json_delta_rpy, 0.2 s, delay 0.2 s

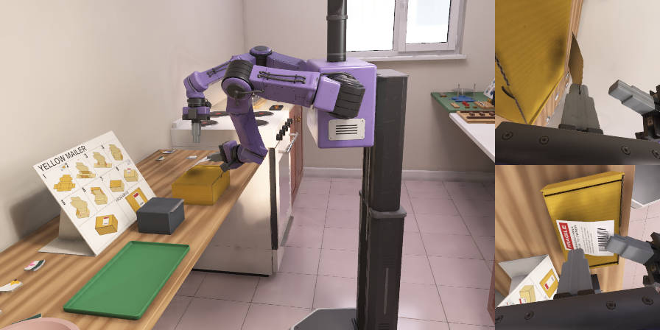R 545 -159 1041, 4 20 -98, -98 20 0, 0. L 487 -120 980, 78 -58 -23, 25 -5 97, 0. Base. Camera 291 1450 1439, 4 -95 -30, -100 -3 -5

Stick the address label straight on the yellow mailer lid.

{"right": {"position": {"x": 5.2, "y": 5.0, "z": -21.6}}, "left": {"position": {"x": -3.9, "y": 1.1, "z": -11.2}}}
